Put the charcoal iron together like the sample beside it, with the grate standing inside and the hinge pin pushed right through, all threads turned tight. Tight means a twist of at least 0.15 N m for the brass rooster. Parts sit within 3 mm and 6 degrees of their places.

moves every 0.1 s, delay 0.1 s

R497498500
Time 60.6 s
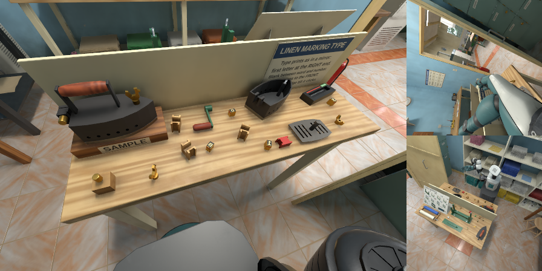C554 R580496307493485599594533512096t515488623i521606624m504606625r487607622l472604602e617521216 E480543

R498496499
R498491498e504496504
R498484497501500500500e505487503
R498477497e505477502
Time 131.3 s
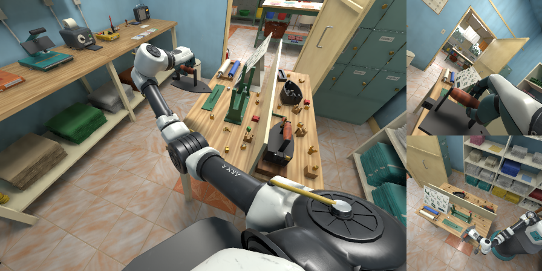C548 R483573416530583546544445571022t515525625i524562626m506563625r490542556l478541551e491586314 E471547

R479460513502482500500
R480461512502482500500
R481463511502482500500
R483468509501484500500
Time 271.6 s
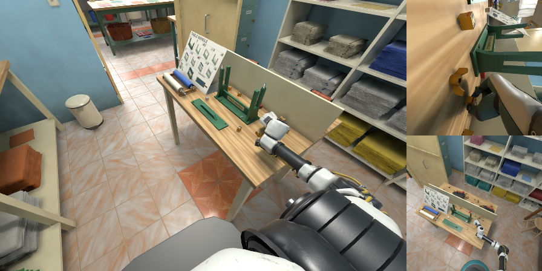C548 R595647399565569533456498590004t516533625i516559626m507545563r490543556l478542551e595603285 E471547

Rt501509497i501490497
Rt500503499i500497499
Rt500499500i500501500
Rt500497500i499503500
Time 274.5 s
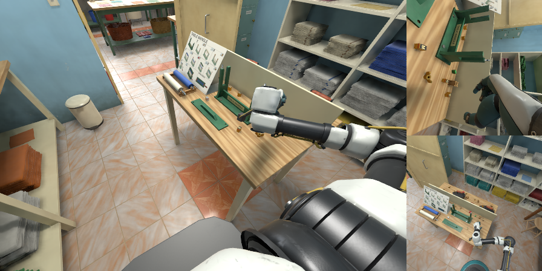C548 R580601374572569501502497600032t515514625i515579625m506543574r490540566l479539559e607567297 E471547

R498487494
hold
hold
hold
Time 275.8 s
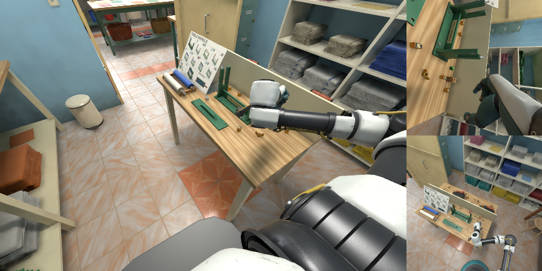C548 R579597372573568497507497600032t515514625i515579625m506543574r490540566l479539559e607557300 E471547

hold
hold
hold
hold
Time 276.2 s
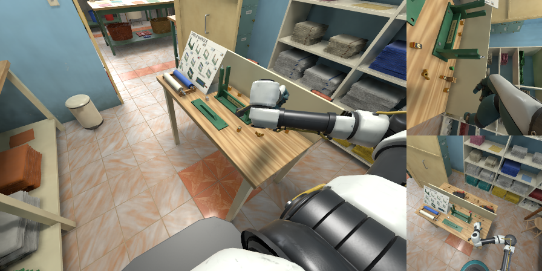C548 R579597372573568497507497600032t515514625i515579625m506543574r490540566l479539559e607557300 E471547

done
